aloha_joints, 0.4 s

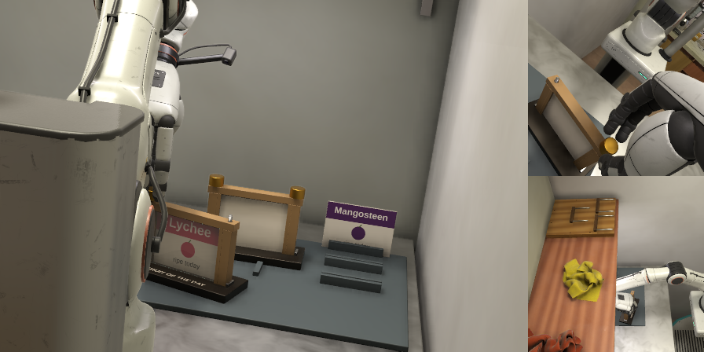R joints -9 47 58 -61 151 119, 605 72 154, -4 0 -100, -99 -12 4, 28, tips 21 42 177, 34 91 178, 9 91 178, -14 58 91, -31 56 81. Torso joints 555. Base. Camera -702 -247 563, 96 11 -27, 14 -98 12
[-0.156, 0.814, 1.020, -1.062, 2.637, 2.084, 0.21, 0.021, 0.042, 0.177, 0.034, 0.091, 0.178, 0.009, 0.091, 0.178, -0.014, 0.058, 0.091, -0.031, 0.056, 0.081, 0.555, 0.000, 0.000, 0.000]

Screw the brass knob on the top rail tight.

[-0.320, 0.647, 1.300, -1.169, 2.206, 1.780, 0.21, 0.021, 0.042, 0.177, 0.034, 0.091, 0.178, 0.009, 0.091, 0.178, -0.014, 0.057, 0.094, -0.030, 0.056, 0.084, 0.555, 0.000, 0.000, 0.000]
